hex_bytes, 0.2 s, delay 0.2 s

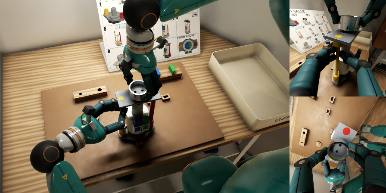R 12 519 432, 1 100 1, 73 0 -68, 44, tips 0 -31 145, 12 31 146, -12 31 146. L -37 593 412, 65 21 73, 75 0 -67, 2, tips 0 10 145, 12 -9 147, -12 -10 147. Base. Camera 770, 4 79 61, 100 -6 0

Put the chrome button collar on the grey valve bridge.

7FF80580D7FA809CF6C36800800800800800800800800800800800800800800800FFF800800800800800800800800800800800800
